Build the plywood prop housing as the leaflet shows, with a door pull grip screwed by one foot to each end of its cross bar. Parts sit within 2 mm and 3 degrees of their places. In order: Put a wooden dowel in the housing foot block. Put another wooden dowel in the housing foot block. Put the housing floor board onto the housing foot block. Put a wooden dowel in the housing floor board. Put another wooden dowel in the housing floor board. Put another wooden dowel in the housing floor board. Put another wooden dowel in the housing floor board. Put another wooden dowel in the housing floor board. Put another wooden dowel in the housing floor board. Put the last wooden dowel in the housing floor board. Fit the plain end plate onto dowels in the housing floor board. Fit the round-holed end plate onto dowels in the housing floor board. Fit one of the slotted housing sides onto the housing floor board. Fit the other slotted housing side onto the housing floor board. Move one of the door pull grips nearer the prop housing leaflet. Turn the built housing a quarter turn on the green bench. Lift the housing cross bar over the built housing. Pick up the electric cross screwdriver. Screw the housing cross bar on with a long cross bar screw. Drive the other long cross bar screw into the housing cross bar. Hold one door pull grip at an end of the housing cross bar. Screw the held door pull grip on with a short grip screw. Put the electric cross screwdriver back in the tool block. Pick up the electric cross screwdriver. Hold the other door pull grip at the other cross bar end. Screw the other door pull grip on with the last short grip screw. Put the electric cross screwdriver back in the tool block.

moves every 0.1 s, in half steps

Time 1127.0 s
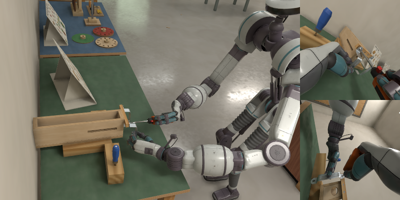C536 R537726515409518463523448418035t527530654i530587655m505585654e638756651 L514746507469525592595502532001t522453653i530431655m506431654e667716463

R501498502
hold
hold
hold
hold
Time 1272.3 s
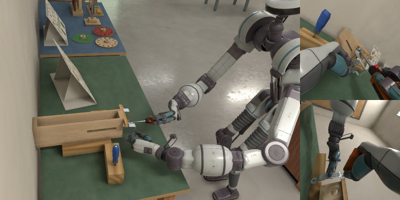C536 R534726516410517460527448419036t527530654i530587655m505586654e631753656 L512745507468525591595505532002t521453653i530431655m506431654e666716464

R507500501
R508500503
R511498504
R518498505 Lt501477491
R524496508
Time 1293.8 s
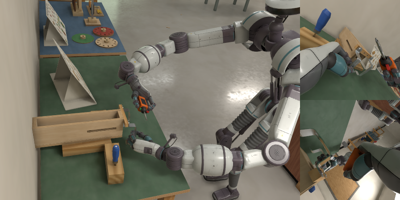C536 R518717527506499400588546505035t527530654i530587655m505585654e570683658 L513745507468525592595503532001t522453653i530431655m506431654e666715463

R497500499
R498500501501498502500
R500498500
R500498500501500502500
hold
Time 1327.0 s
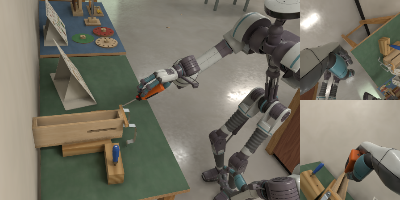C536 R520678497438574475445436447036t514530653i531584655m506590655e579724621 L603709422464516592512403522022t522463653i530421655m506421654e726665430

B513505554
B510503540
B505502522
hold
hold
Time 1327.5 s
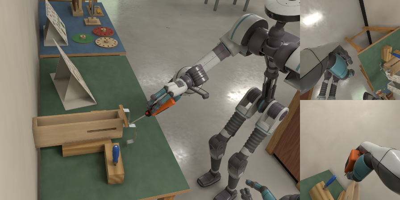C536 R529678477440574470450436441036t514530653i531584655m506590655e574724602 L618709410455516588510403523022t522463653i530421655m506421654e744665431

hold
hold
hold
hold
hold
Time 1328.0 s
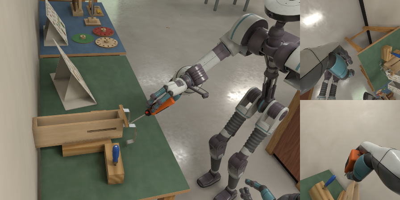C536 R529678478440574469450436441036t514530653i531584655m506590655e574724602 L618709410455516588510403523022t522463653i530421655m506421654e744665430

hold
hold
hold
R491504500499504494500t504528493e486486502
R480510501498510486500e477474502
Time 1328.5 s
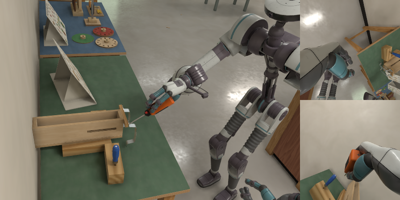C536 R527679478442576470448437443036t514530653i531584655m506590655e573723603 L618709411455516588510403523022t522463653i530421655m506421654e744665430

R465518501497514475500e482476491
R456524501496518469500e484474485
R449530500495520467500e480470485
R442532499496522469500e483472484
R436536502496520469500e477468489
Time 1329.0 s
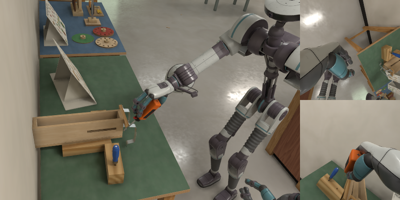C536 R515687478460588476424453456036t515530653i531584655m506590655e569716600 L618709411455516588510403523022t522463653i530421655m506421654e744665430

R432536502495520467500e478466491
R427534504495520467500e485470483
R426534502495520467500e484466481
R428534502496522469500e478458486
R428530503496522469500e482460480
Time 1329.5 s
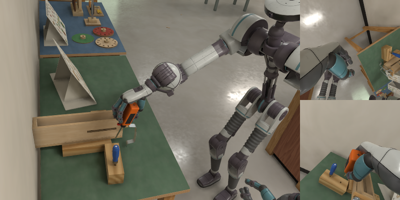C536 R497698478483596478406477473036t515530653i531584655m506590655e563707596 L618709411455516588510403523022t522463653i530421655m506421654e744665430

R436530504496520469500e492468470
R446530504496520469500e498474468
R461528501496518473500
R476526501497514479500
R487520502498510487500
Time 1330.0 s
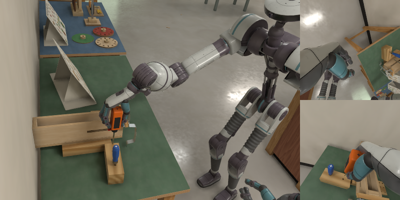C536 R487706479504597476401501488036t515530653i531584655m506590655e563701588 L618709411455516588510403523022t522463653i530421655m506421654e744665430

R496510502499506494500
R500504500
R500502500500502500500
hold
hold
R501498502
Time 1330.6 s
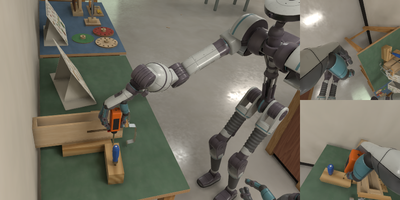C536 R487707478505597475401503490036t515530653i531584655m506590655e563701587 L618709411455516588510403523022t522463653i530421655m506421654e744665430

hold
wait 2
R503510501
R506524504499498498500
R507532505
R504528505
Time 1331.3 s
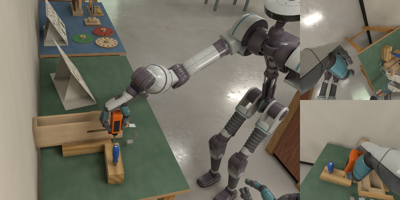C536 R488712479506597475401504489036t515530653i531584655m506590655e564703589 L618709411455516588510403523022t522463653i530421655m506421654e744665430

R503518501
R502512499
R502506499
hold
hold
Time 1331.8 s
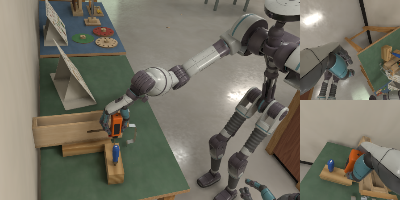C536 R488715479506597475401504489036t515530653i531584655m506590655e565705589 L618709411455516588510403523022t522463653i530421655m506421654e744665430

hold
R499500503
R501504502
R500508500
R500510500
R500508500
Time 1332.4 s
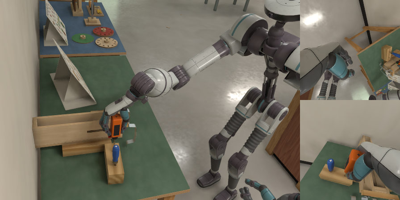C536 R488717479506597475401504489036t515530653i531584655m506590655e565706589 L618709411455516588510403523022t522463653i530421655m506421654e744665430

R501508502
R501508502
R501510502
R500506500
R502502499500500500500
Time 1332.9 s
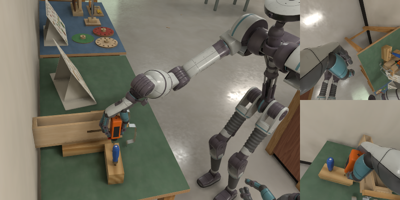C536 R488720479506597475401503489036t515531653i531585655m506590655e566707590 L618709411455516588510403523022t522463653i530421655m506421654e744665430

hold
hold
hold
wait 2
R501514502
R501532502
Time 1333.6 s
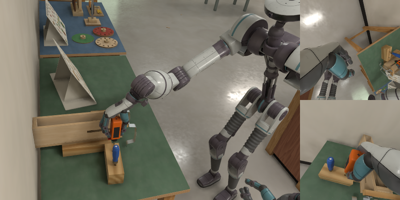C536 R488722479505597475401503489036t515531653i531585655m506590655e566708590 L618709411455516588510403523022t522463653i530421655m506421654e744665430

R501546502
R502542499
R502534499
R502524499e501504506
R503514501
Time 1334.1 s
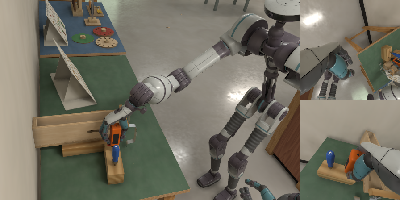C536 R488731479505597475401503489036t515531653i531585655m506590655e568712592 L618709411455516588510403523022t522463653i530421655m506421654e744665430

R501506502
hold
hold
hold
hold
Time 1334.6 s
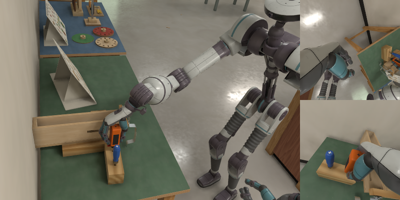C536 R488732479505597475401503489036t515531653i531585655m506590655e568712592 L618709411455516588510403523022t522463653i530421655m506421654e744665430

hold
hold
R502498499
R502502499t503524494i499487497m499490497
Rt501508498i500495499m500496499
Rt500499500i500501500m501500500
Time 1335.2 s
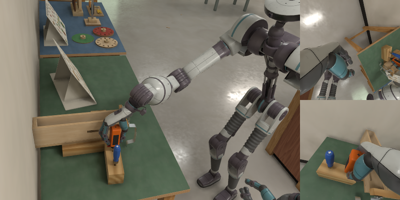C536 R488733479505597475401503489037t515530653i531586655m506591655e568712592 L618709411455516588510403523022t522463653i530421655m506421654e744665430

Rm501500500
R501498502t500499500i500501500m500501500
hold
Rt500497500i500502500m500503500
Rt502492500i500506500m500506500
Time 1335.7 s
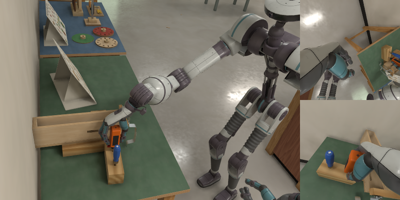C536 R488732479506597475401503489043t514527653i531588655m506594655e568712592 L618709411455516588510403523022t522463653i530421655m506421654e744665430

Rt504490500i499511499m500509499
Rt505489500i499511499m500510499
Rt504491500i499509499m500508499
Rt503494500i499505500m500504500
Rt502497500m499500500
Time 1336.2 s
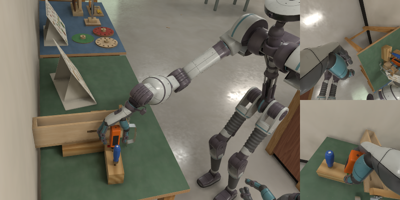C536 R488732480506597475401503489069t520514653i530602654m506605654e568712592 L618709411455516588510403523022t522463653i530421655m506421654e744665430

hold
Rm500497500
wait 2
R500480500
R500462500
R499444498
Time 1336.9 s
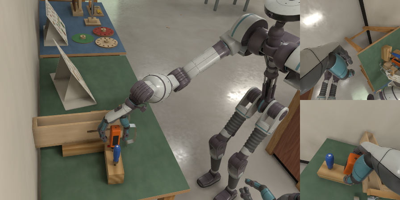C536 R488728479506597475401503489068t521513653i530602654m506602654e568711592 L618709411455516588510403523022t522463653i530421655m506421654e744665430

R500444500
R499438498
R500440500
R502440499
R500436500
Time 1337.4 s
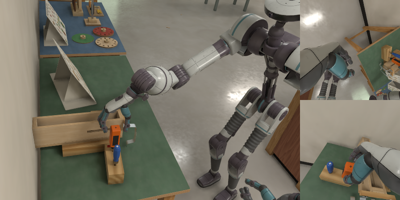C536 R488712479506597475401503489068t521513653i530602654m506602654e565705589 L618709411455516588510403523022t522463653i530421655m506421654e744665430

R500434500
R499432498e482460491
R500442500
R498458501
R500480500
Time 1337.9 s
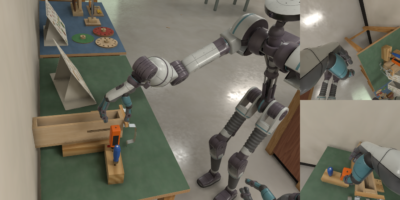C536 R488698479506597475401503489068t521513653i530602654m506602654e561697587 L618709411455516588510403523022t522463653i530421655m506421654e744664431

hold
hold
hold
R514496515499500507500e493514528
R531494532497500512500e493534554
